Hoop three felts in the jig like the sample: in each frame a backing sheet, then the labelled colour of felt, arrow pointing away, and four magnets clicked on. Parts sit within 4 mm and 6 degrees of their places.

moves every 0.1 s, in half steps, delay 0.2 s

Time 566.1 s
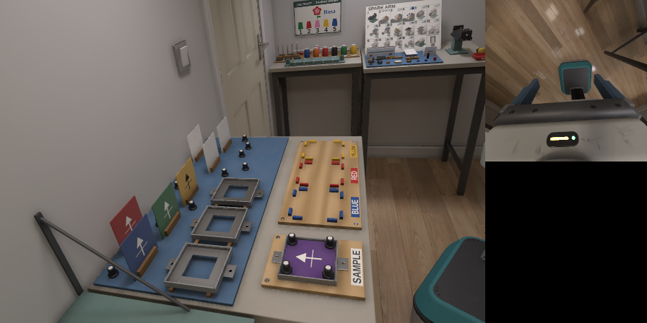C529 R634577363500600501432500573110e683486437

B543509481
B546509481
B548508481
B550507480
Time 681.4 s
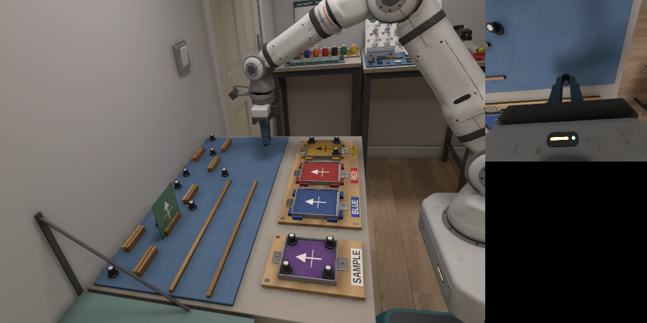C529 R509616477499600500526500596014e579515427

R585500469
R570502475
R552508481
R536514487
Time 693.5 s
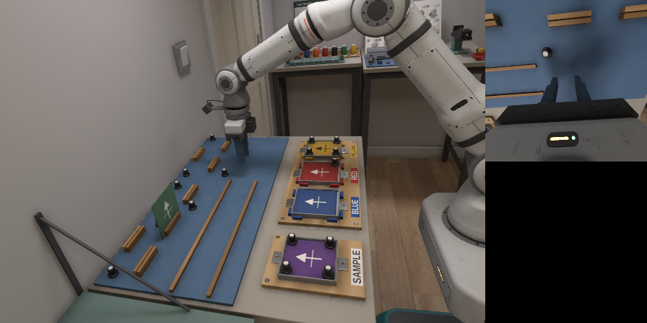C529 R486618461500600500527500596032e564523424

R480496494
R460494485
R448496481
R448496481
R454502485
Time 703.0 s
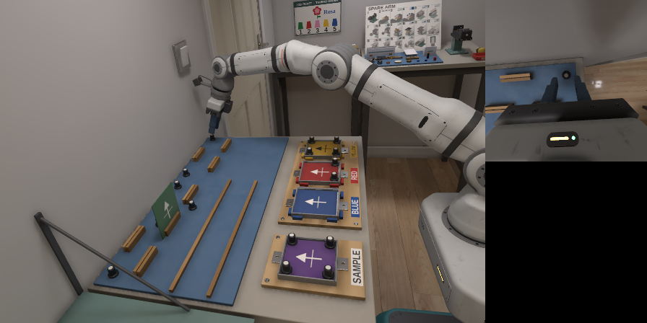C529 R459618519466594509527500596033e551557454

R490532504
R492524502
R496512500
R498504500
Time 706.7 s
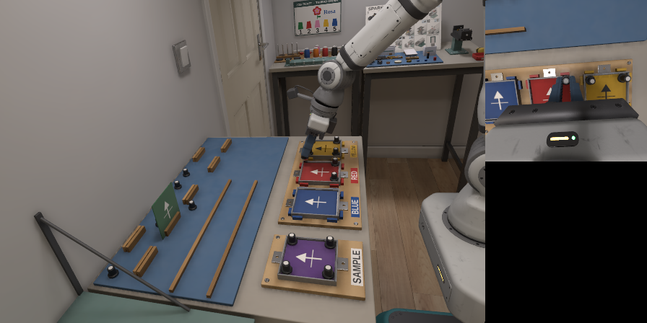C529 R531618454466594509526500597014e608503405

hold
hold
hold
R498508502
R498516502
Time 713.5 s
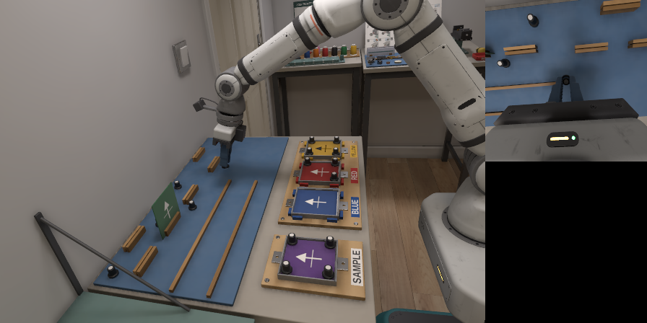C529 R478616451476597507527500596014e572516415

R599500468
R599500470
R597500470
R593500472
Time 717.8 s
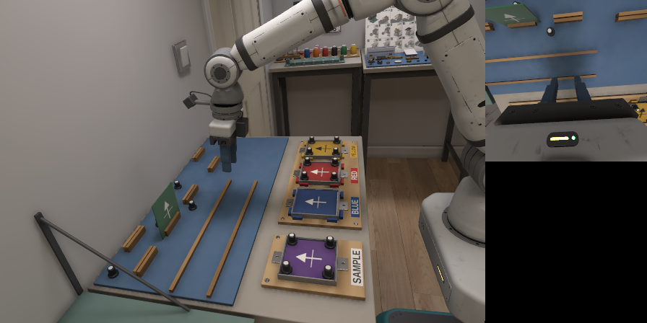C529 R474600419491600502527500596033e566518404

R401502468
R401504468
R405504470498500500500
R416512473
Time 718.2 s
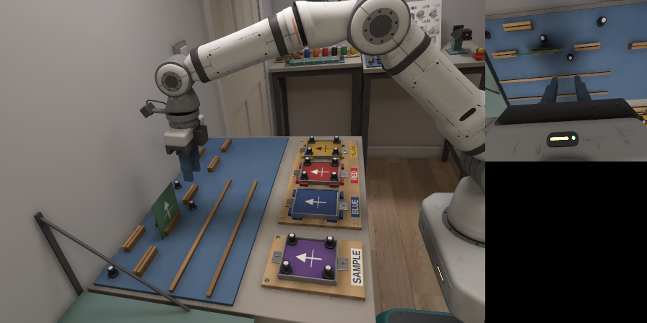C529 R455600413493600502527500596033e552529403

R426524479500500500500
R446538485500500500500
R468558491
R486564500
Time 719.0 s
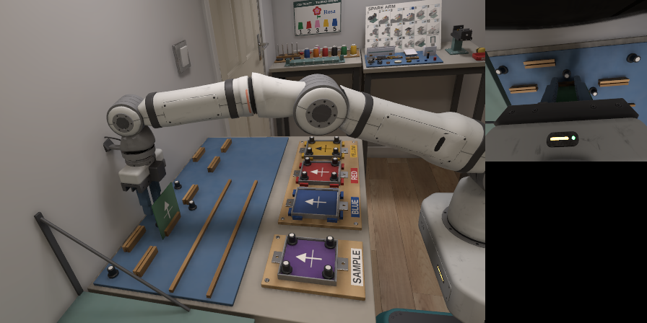C529 R433617407494600502527500596033e529560401

R500498500
hold
hold
R500514500
R500528502
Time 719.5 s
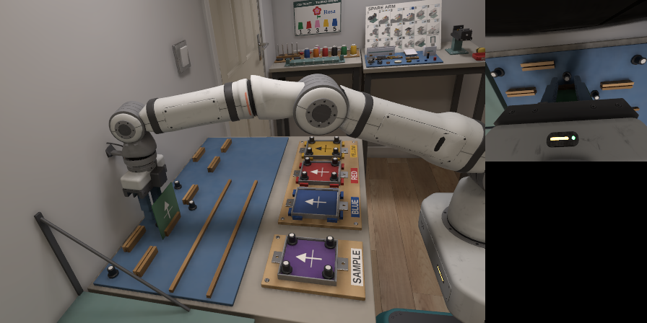C529 R432618407494600502527500596033e529560401

R500532502
R498526502
R500514500
hold
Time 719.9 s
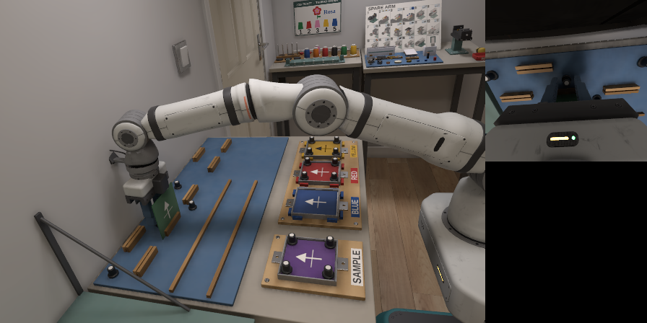C529 R432624407494600502527500596033e529560401

hold
hold
R500500500500500500468
hold
hold
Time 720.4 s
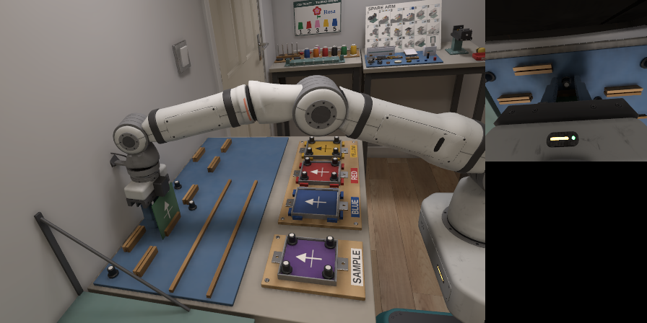C529 R432625407494600502527500596033e529560401

hold
hold
hold
R500496500
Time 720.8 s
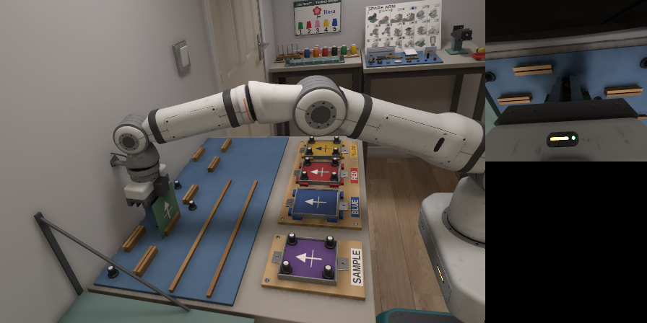C529 R432625407494600502527500596013e529560401

R502474500
R504446498
R506422498
R510414498
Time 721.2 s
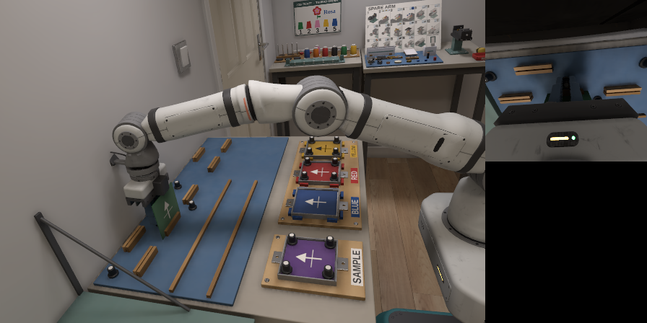C529 R432622407494600502527500596013e529559401

R530416503
R552426505
R574450507
R588480508
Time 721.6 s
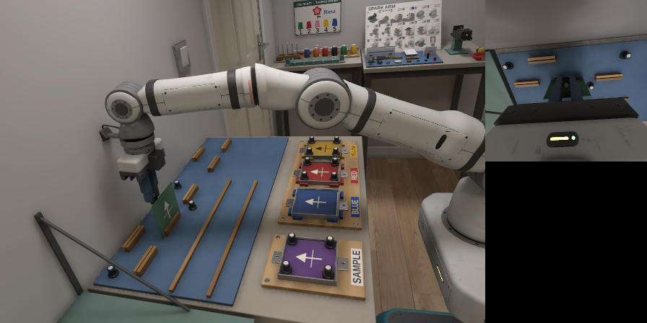C529 R435606407494600502527500596014e532554401

R602494510
R604496510
R604502510
R604508510
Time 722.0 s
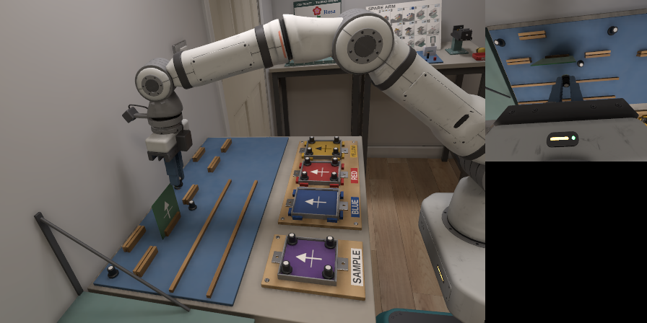C529 R453599409494600502527500596014e550531401

R604512510
R602516510
R602520510
R602522510
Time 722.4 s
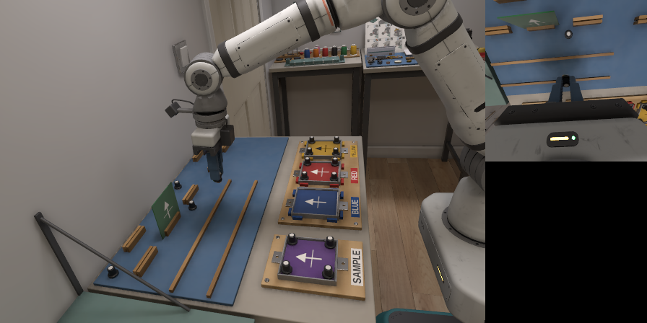C529 R479601411493600502527500596014e574513401

R602522510
R602522510
R600522508
R600522508
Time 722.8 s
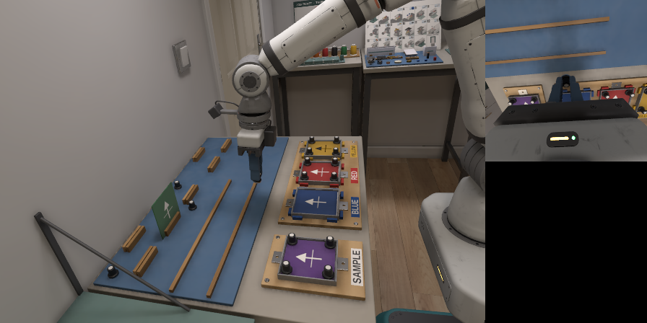C529 R498605413494600501527500596014e586508401

R600522510
R598522510
R590522508
R578522505
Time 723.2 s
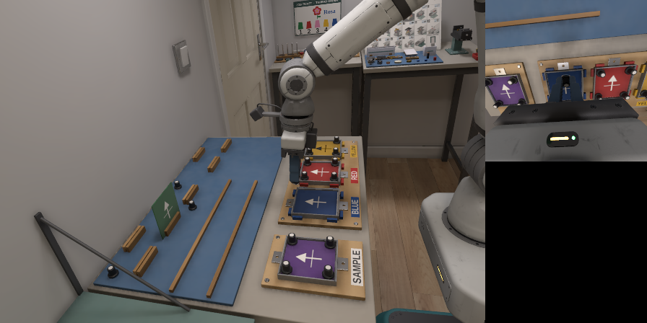C529 R520610415494600501527500596014e603503400

R556526505
R532530505
R514524502
hold
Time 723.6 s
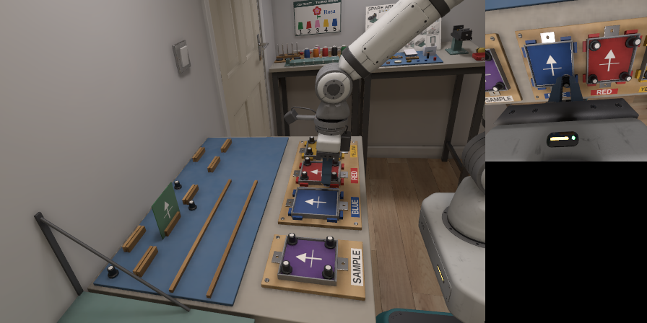C529 R538616416494600501527500596014e614502398

hold
R500498500500498500500
hold
R500500500
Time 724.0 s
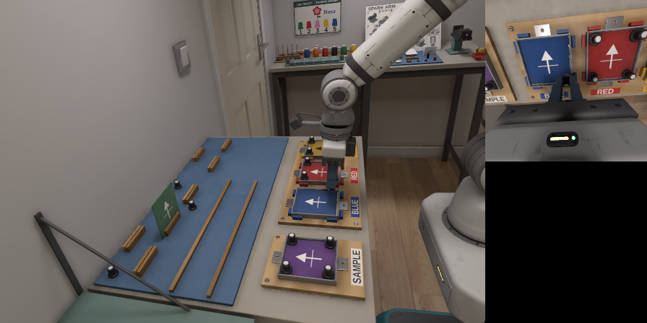C529 R539618416494600501527500596014e614502398

hold
hold
R498508500
R496518502
R496520502
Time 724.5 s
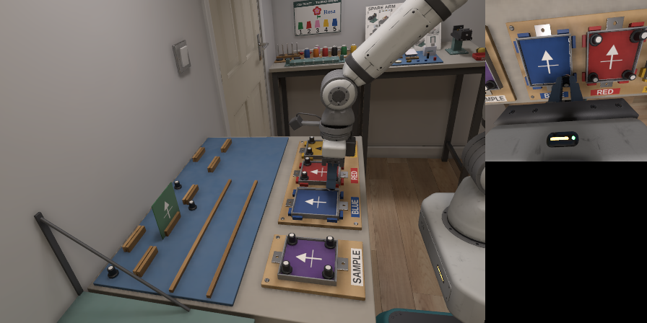C529 R539618416494600501526500597014e614502398

R500516500
hold
hold
R500510500500500498519
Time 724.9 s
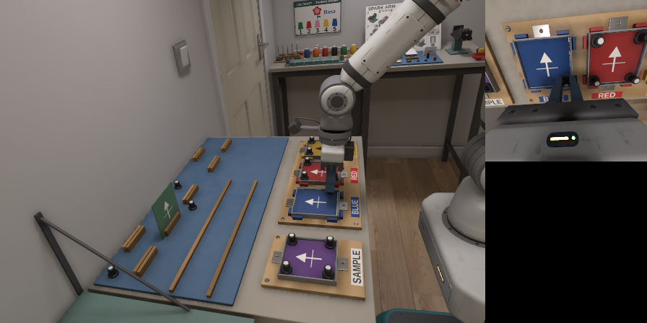C529 R538621416494600502526500597014e611502399

hold
hold
R500504500
hold
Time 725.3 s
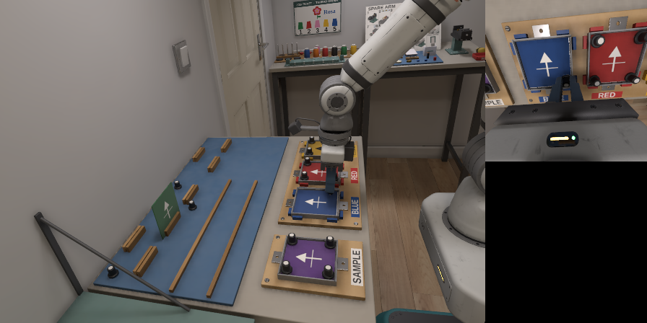C529 R538622416495600502526500597019e610502399

hold
R498496500
R490478500500500502500
R478460500
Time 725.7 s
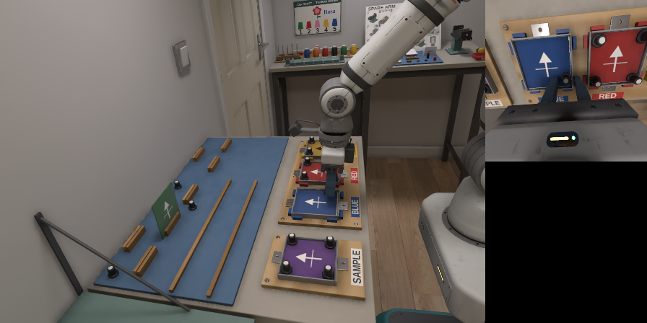C529 R538622416495600502526500597033e610502399

R448468501500500504500
R416488503502500506500
R398500504502500506500
R396500502502500506500
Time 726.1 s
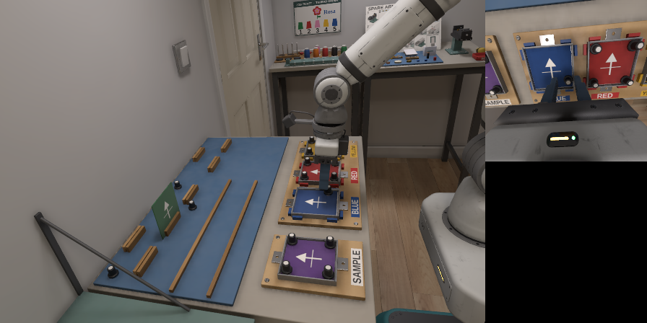C529 R533616417493600502526500597033e610502399

R394498504502500506500
R392500504502500508500
R392500502502500508500
R394498502502500508500
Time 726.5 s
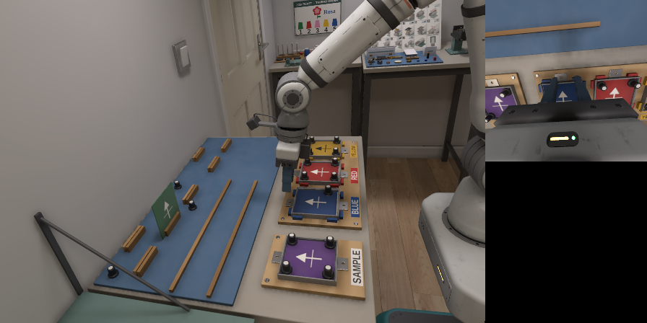C529 R510616417489599503526500597033e593506402

R394500504502500508500
R394500504502500508500
R394500504502500508500
R396502502502500508500
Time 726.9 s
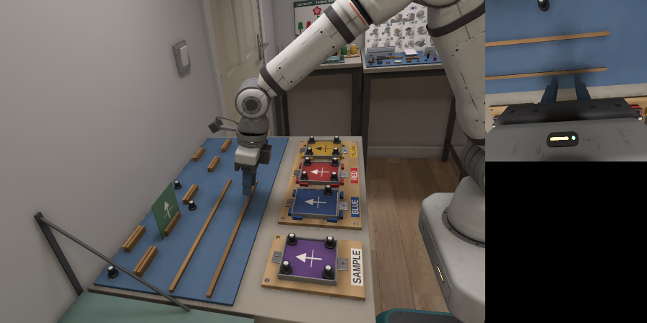C529 R487617418484599505526500597033e576512403

R406504502502500506500
R418504503502500506500
R434504503
R452504503500500504500
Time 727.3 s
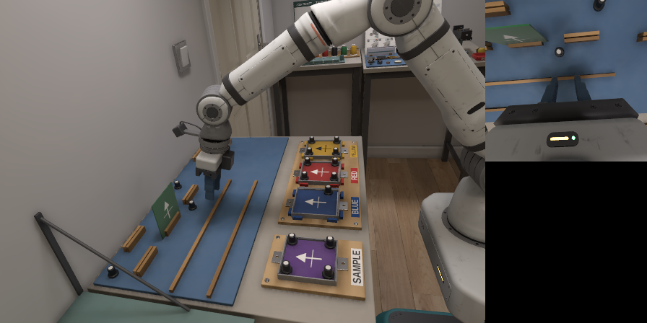C529 R464617419480598506526500596033e561521404

R474502502
R492500500
hold
hold
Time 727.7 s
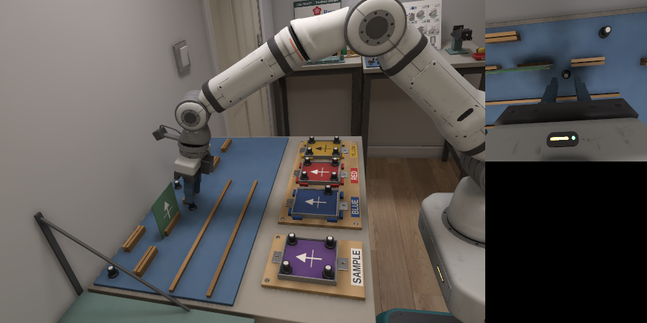C529 R453618419477597506526500596033e553527405

hold
hold
R498514502
R494528502
R492532502
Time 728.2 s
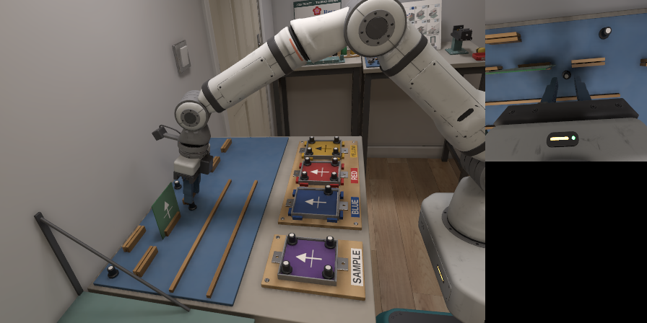C529 R453618419477597506526500596033e553527405

R494524502
R498512502
hold
hold
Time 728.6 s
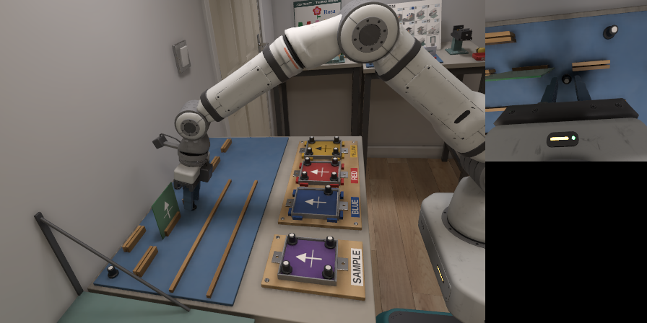C529 R452624420477597506526500596033e551530405

hold
R500500500500500500468
hold
hold
hold
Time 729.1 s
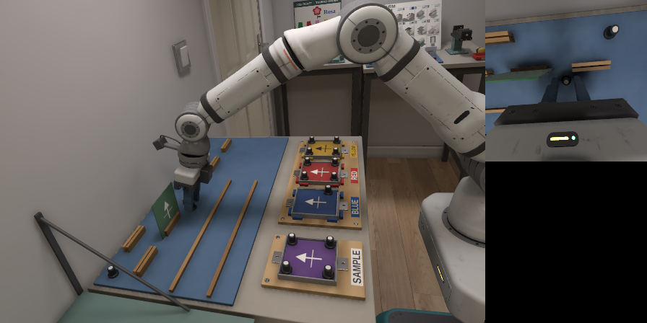C529 R452625420477597506526500596027e551530405

hold
hold
R504484500
R508458498
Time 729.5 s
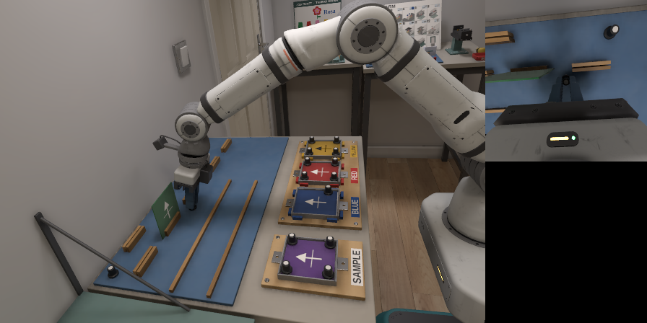C529 R452625420477597506526500596014e550530405

R530450493
R564462483
R592480476
R605492472
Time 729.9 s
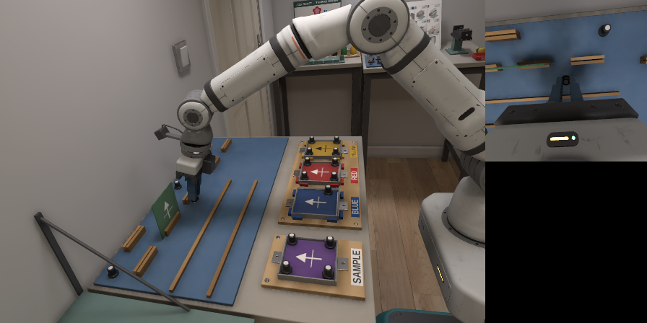C529 R456617419477597506526500596014e555526405

R607500472
R607502472
R609500472
R609500472
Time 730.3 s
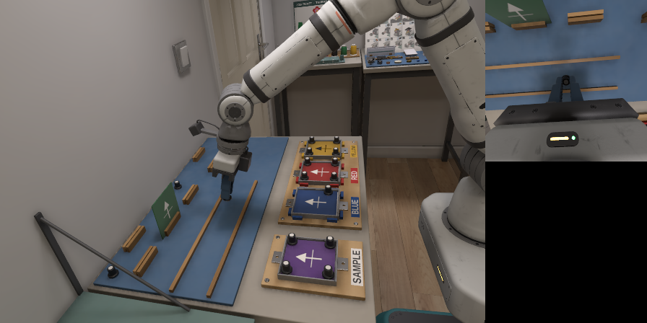C529 R479616413476597506526500596014e572514401

R609500472
R606500474
R607500472
R607500472
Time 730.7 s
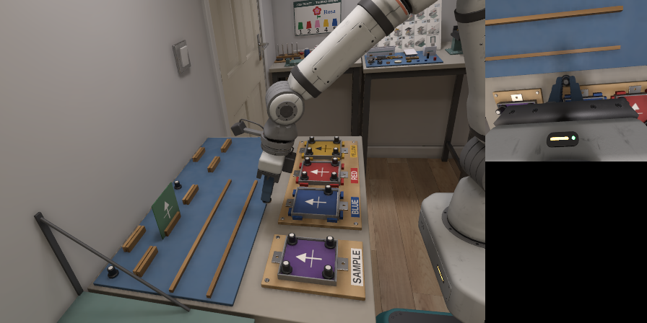C529 R502616407476597507526500596014e591506399

R600500474
R590500478
R572504481
R552512485
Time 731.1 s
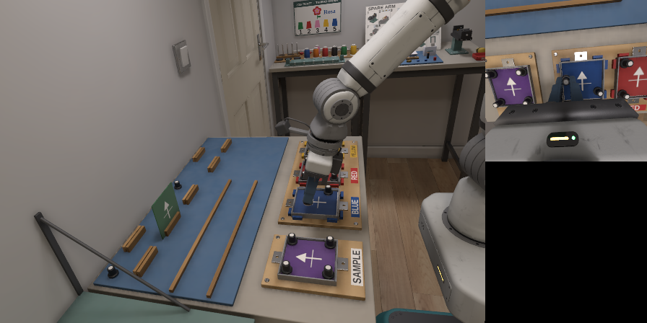C529 R525616401476597507526500596014e611502397

R532514491
R512508496
R502502500
hold
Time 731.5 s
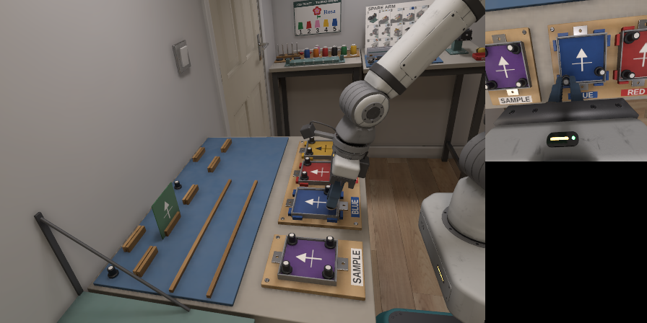C529 R535618398477597506526500596014e621502397

hold
hold
R500508500
R500518502
R500520502
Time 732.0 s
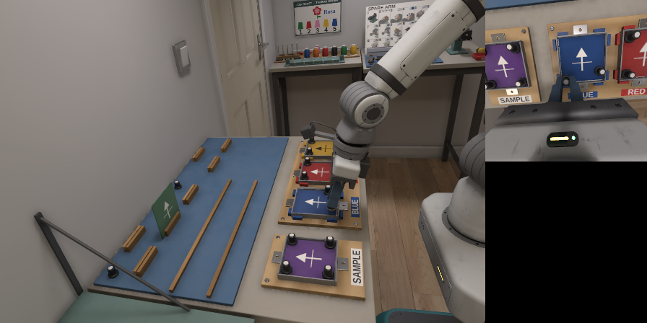C529 R535618398477597506526500596014e620502397

R500514500
R500508500
hold
hold
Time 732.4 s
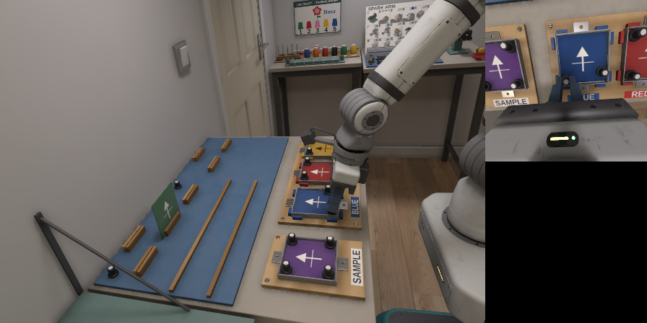C529 R535622398477597506526500596014e618502397

R500502500500500500519
hold
hold
hold
hold
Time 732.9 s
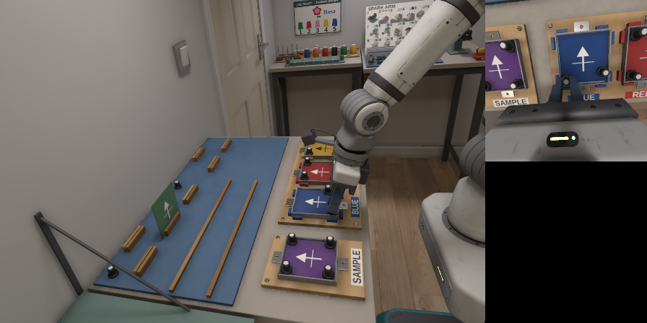C529 R535622398477597506526500596020e618502397

hold
R498496500
R494476496500496500500
R484460492500492504500
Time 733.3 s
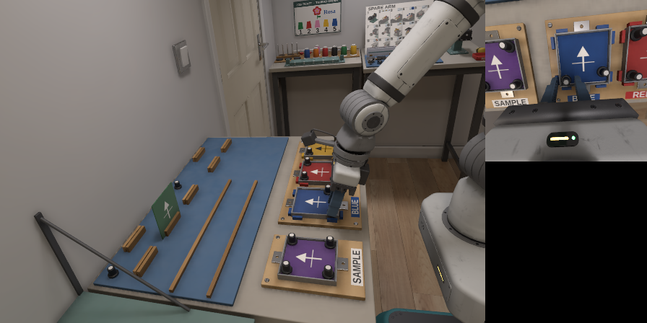C529 R535622398477597506526500596033e618502397

R454466485500486508500
R420482481500478512500
R398494478498474514500
R396494476498472514500
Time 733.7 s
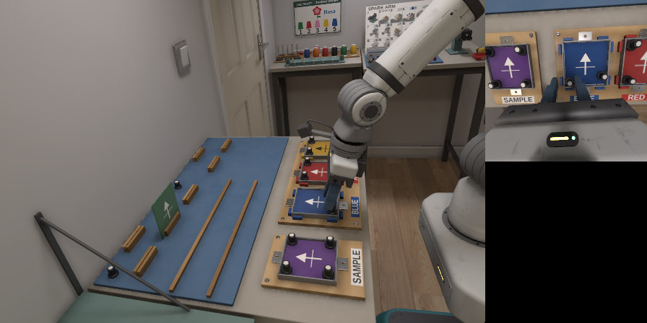C529 R528615396473596504518501598033e616502397

R394492476500472516500
R392492476500470516500
R394492476498470516500
R394494476498472516500
